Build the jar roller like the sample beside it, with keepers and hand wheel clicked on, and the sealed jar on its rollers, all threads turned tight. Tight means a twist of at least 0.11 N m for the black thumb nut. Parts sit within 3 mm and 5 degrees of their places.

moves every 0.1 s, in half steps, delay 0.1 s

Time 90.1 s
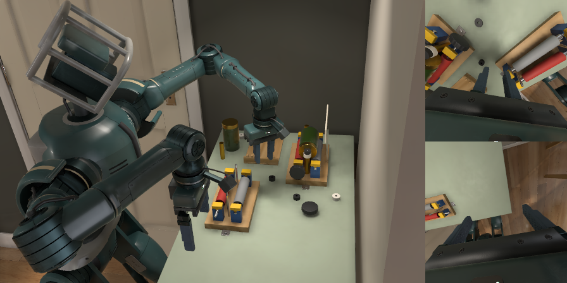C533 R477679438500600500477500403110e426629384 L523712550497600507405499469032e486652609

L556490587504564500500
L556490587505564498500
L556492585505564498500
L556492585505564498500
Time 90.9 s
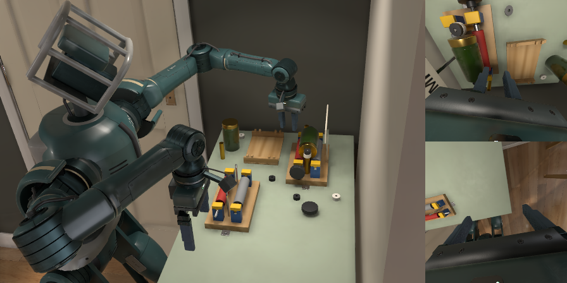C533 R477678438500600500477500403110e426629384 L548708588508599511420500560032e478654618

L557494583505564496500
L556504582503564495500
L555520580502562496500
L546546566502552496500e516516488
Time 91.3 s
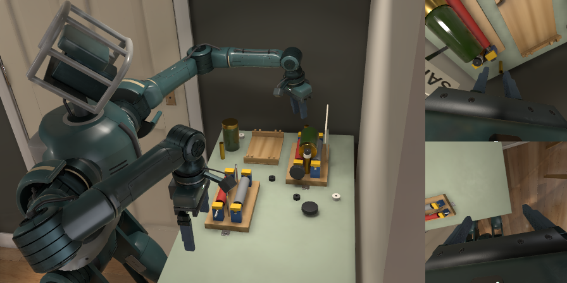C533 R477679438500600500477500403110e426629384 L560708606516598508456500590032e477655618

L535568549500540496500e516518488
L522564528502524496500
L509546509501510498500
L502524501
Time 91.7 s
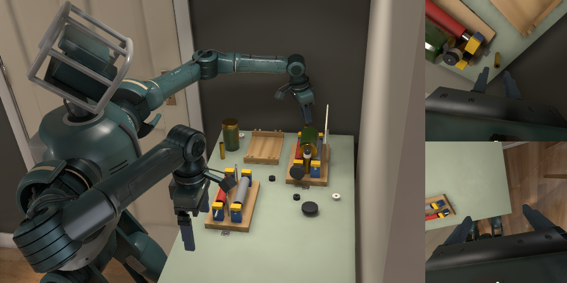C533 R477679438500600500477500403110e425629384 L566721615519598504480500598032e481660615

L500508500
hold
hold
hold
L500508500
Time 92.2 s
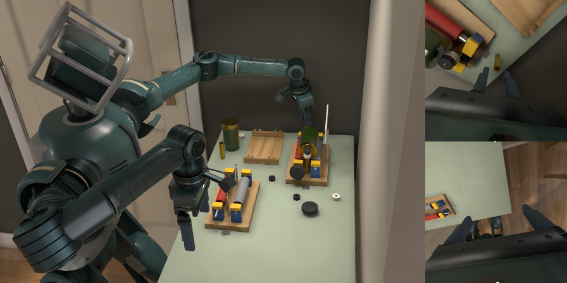C533 R477679438500600500477500403110e426629384 L566722615519598504480500598032e481660615

L502518501
L503524499
L503522499
L502516501
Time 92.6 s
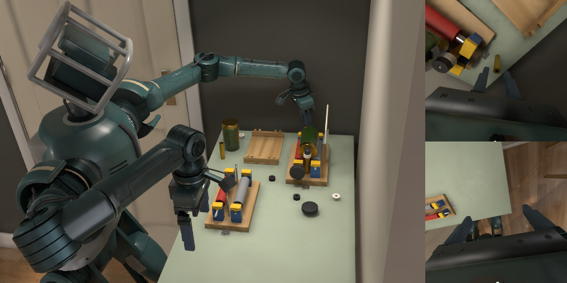C533 R477679438500600500477500403110e426629384 L567726616519598504480500598032e481662615

L502510501
L503506499
hold
L500500500
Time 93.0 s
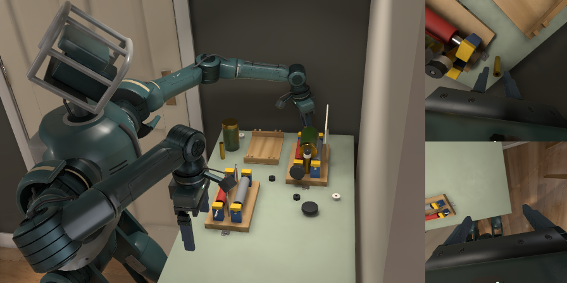C533 R477679438500600500477500403110e426629384 L567728616519598504480500598032e482663614

L499500502500500500468
hold
L500500500
hold
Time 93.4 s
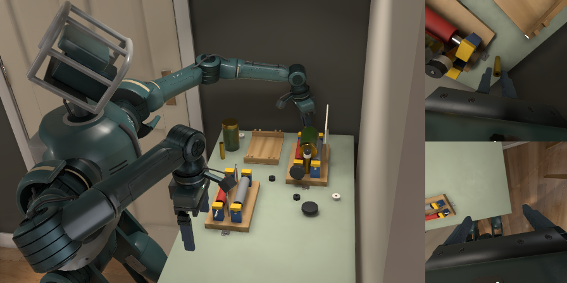C533 R477679438500600500477500403110e426629384 L567728616519598504480500598016e482663614

L500498500
L500484500
L498462499
L495432493
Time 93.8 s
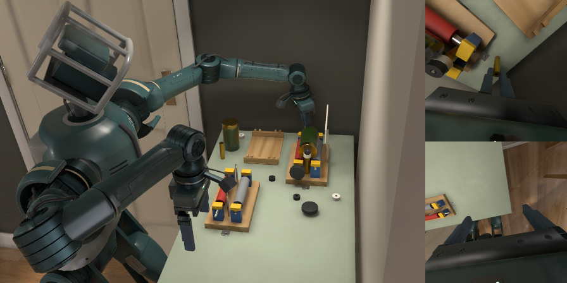C533 R477679438500600500477500403110e426629384 L567726616519598504480500598014e482662615

L487410486
L470408470500498500500
L456418456e465468527
L443438442500498500500
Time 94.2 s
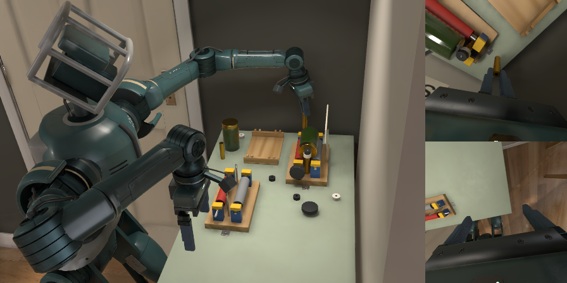C533 R477679438500600500477500403110e426629384 L564710612520598504479500598014e478657618

L431458429
L425476423499498502500
L424486423499496502500
L425490421
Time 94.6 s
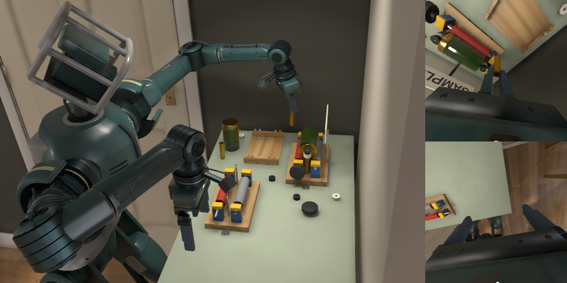C533 R477679438500600500477500403110e426629384 L550700598520598505478499598014e470655624

L423490420499498502500
L423490420499496502500
L423492420e497492501
L423490420499498502500e501484498
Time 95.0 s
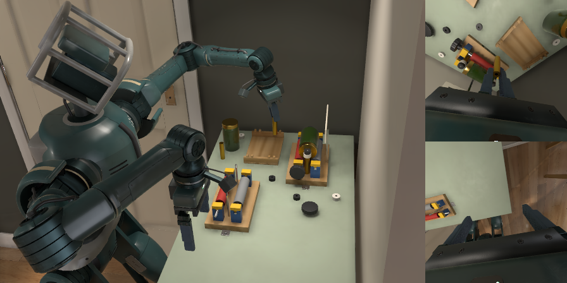C533 R477679438500600500477500403110e426629384 L533697581520598506475499597014e466655626

L423490420499498502500
L423492420499496502500
L425492421
L425496421499498502500
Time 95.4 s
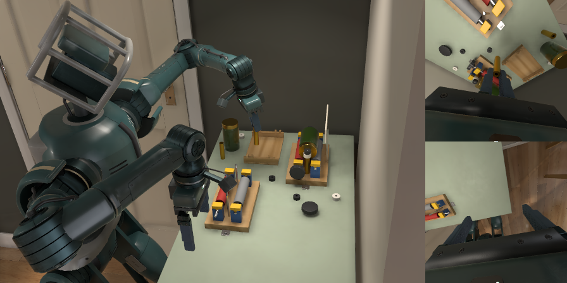C533 R477679438500600500477500403110e426629384 L517695564520598506473500596014e468652625

L431504426499498502500
L451516448
L472524471
L488518489
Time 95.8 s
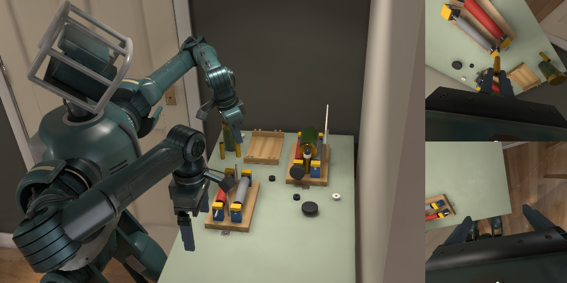C533 R477679438500600500477500403110e426629384 L503696549520598506472500596014e475648619

hold
hold
hold
hold
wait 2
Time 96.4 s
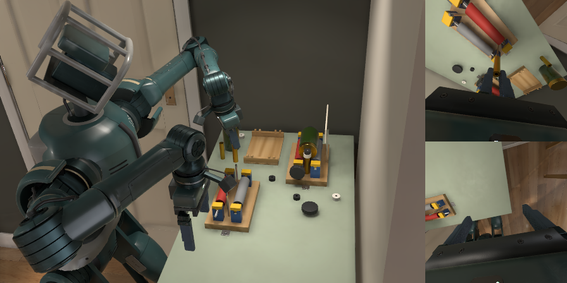C533 R477679438500600500477500403110e426629384 L501698548519598506472500596014e476649618

L500506500
L500512500497500501500
L500514500
L500512500
L500510500
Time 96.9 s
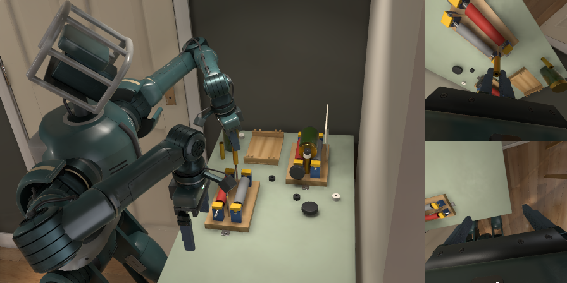C533 R477679438500600500477500403110e426629384 L501700548519598505472501596014e475650619

L500508500e499494497
L500508500
L499506497
hold
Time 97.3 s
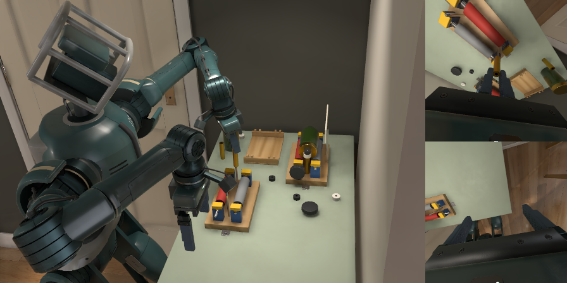C533 R477679438500600500477500403110e426629384 L501702548519598505472501596014e475649619

L500500500
hold
hold
L500506500
L500512500
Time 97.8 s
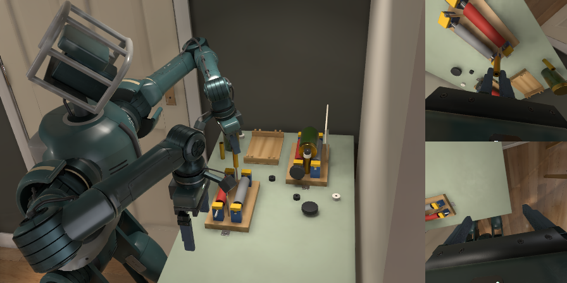C533 R477679438500600500477500403110e426629384 L501703548519598505472501596014e475650619

hold
L499504502
L501504503
hold
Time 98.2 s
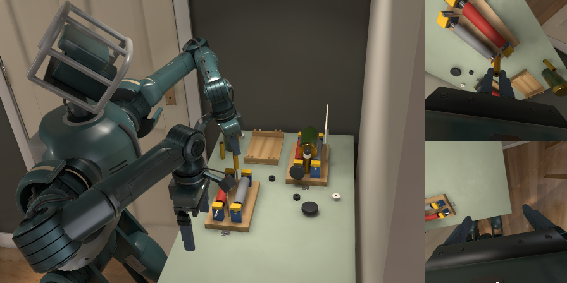C533 R477678438500600500477500403110e426629384 L501704548519598504472501596014e475650619

L501510503
L500516500
L500518500
hold
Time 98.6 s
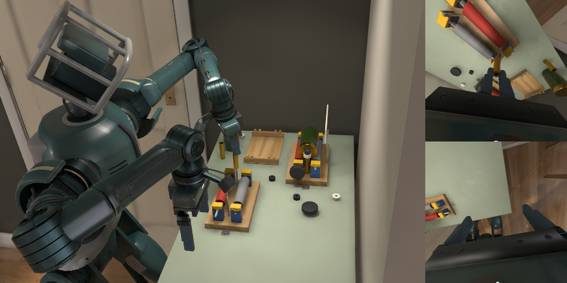C533 R477678438500600500477500403110e426629384 L501704548520598505472501596014e475650619

hold
L499510502
L499504502
hold
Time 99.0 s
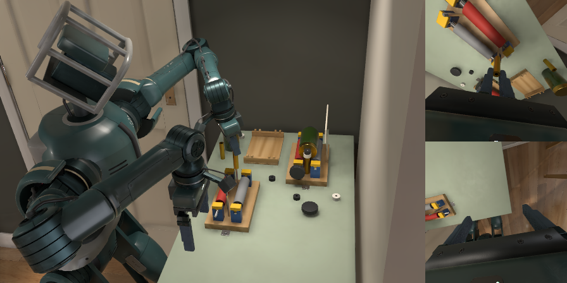C533 R477679438500600500477500403110e426629384 L502704548520598505472501596014e475650619

L498504504
L500504504
L500504504
hold
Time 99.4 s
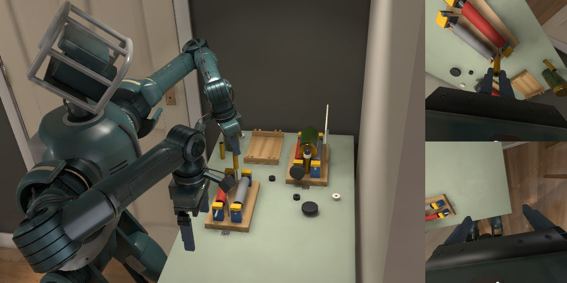C533 R477679438500600500477500403110e426629384 L501704548519598504472501596014e475651619

L498500504
hold
hold
hold
L500506500
